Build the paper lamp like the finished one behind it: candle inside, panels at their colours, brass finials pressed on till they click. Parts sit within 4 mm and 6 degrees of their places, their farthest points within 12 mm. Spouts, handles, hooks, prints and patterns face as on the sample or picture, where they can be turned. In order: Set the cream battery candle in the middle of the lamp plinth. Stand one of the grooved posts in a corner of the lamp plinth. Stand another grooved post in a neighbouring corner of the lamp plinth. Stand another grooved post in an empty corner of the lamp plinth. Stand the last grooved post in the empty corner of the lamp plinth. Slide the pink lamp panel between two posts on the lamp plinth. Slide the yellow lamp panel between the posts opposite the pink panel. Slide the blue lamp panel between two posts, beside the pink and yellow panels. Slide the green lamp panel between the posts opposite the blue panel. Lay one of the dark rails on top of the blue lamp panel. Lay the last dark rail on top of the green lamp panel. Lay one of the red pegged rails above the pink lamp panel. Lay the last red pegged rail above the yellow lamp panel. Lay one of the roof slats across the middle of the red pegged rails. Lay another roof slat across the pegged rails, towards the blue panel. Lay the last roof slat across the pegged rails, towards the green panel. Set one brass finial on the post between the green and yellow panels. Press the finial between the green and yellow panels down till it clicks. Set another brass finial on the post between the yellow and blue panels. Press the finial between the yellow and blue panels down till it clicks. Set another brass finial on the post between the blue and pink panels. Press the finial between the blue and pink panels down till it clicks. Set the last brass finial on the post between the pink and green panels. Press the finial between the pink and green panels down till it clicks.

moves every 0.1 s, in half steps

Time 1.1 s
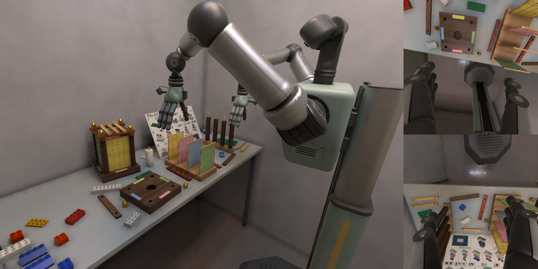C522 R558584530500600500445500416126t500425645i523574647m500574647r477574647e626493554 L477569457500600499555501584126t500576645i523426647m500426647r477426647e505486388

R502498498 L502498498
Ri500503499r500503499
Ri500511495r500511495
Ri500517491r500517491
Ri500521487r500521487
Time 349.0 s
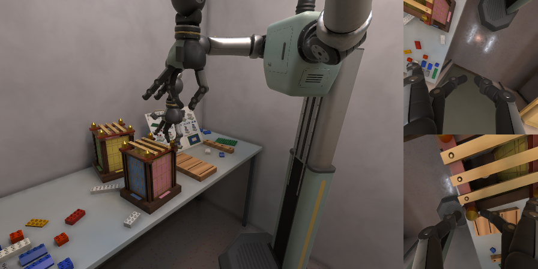C522 R471588456498600498434500575035t500473645i523601631m500526647r477601631e499490523 L493533381500600500596500471011t500515645i523405636m500486647r477397629e557448346

R502494502508500490500
hold
R502498504
hold
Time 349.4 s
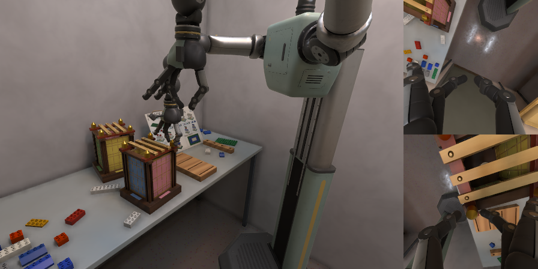C522 R471588456501600500434501575035t500473645i523601631m500526647r477601631e499489519 L493533381500600500596500471011t500515645i523405636m500486647r477397629e557448346

Rt500501500i500502498m500498500r500502498
Rt500503499i500501499m500494498r500501499
R502498502t500501500i500502498m500498500r500502498
R502488502t500504499i500502498m500494498r500502498e500484494
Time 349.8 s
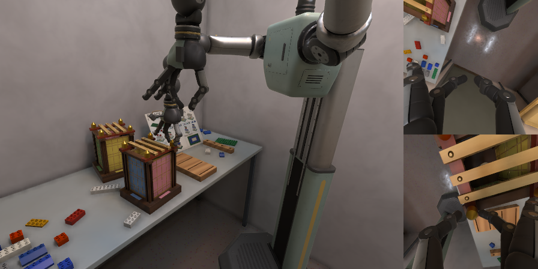C522 R471588456501600500434501575030t500475644i523600632m500522646r477600632e500489518 L493533380500600500596500471011t500515645i523405636m500486647r477397629e557448346

R502476504t500500501m500500501e502472494
R502472508t500504501m500497501e500476502
R500476512t500506501i500503497m500495501e500488506
Rt500510500m500495500
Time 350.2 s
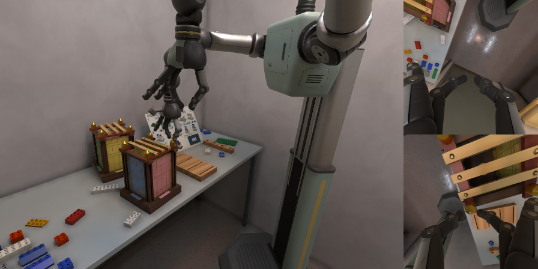C522 R471583457500600500434500575021t500479645i523599632m500518647r477600632e500484519 L493533381500600500596500471011t500515645i523405636m500486647r477397629e557448346

Rt500506500m500495500r500503497
R502498502t500505500m500495500
Rt500507497i500502498m500488496r500502498
Rt500502500i500503497m500499500r500503497
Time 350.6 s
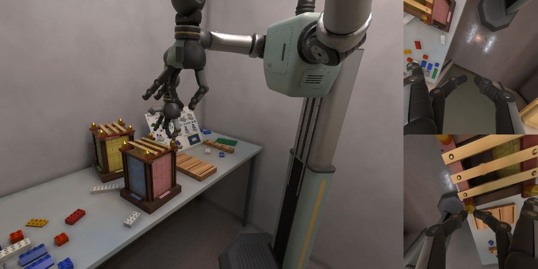C522 R471583457500600500434501575005t500486644i523599633m500510645r477599633e500483520 L493533381500600500596500471011t500515645i523405636m500486647r477397629e557448346

R504498504t500503500m500498500
Rt500503501i500504496m500499502
Rm500497501
Rt500504500m500496500
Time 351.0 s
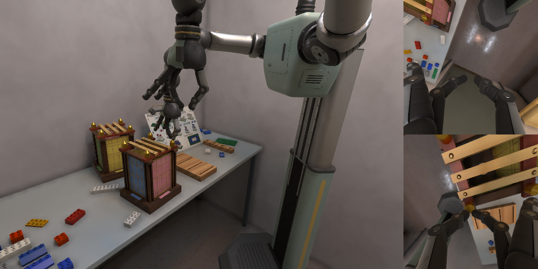C522 R471583457500600500434501575002t500489645i523598633m500509647r477599633e500483520 L493533381500600500596500471011t500515645i523405636m500486647r477397629e557448346

Rt500505500m500495500
Rt500505500
R502504502t500510495i500503497m500484492r500503498
R502512502t500522488i500501500m500467479r500499500
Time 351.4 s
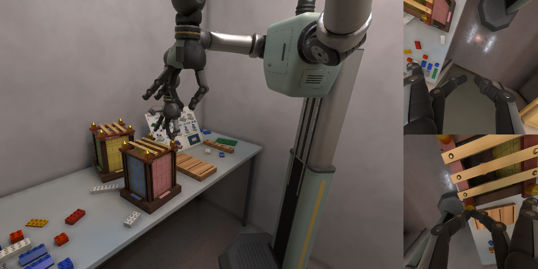C522 R471584457500600500434501575000t500493644i523598633m500505646r477600632e500484520 L493533381500600500596500471011t500515645i523405636m500486647r477397629e557448346

R504516504t500517491i500494505m500473484r500493506
R504516504t500511495i500492506m500482491r500494505
R504520506t500506498i500496503m500488495r500493505
R502524506t500504499i500501499m500492497r500498501
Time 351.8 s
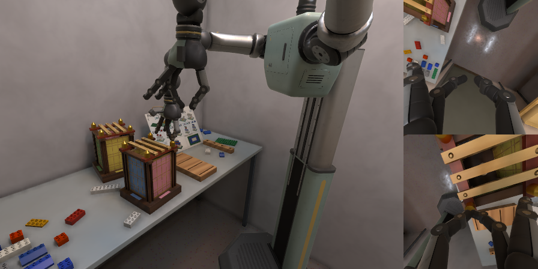C522 R471584457500600499434501575000t500494644i523591639m500506646r477592638e500484519 L494533381500600500596500471011t500515645i523405636m500486647r477397629e557448346

R502526506i500505496r500502498
Ri500506495r500503498
Ri500507495r500503498
hold
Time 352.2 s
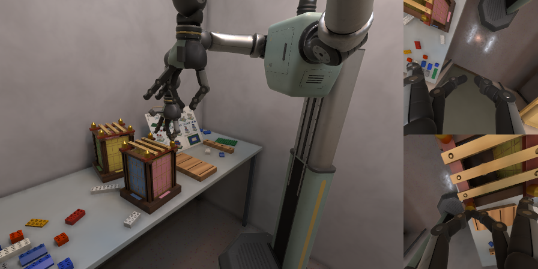C522 R471584457500600499434501575000t500494644i523594636m500506646r477595636e500485519 L494533381500600500596500471011t500515645i523405636m500486647r477397629e557448346

Rr500501499
hold
R504528508
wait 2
R502518506
R502508504i500503497r500501499
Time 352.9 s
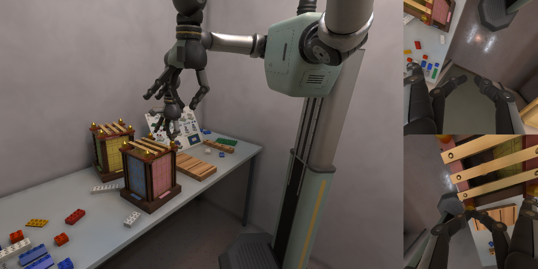C522 R471584457500600499434501575000t500494644i523597634m500506646r477596635e500485519 L494533381500600500596500471011t500515645i523405636m500486647r477397629e557448346

R502498504t500501500i500504497m500495498r500502498
R504486504t500495500m500503499r500505496
R504472504t500491501i500506495m500508500r500506495
R504462502i500504496m500508501r500505496e502470498
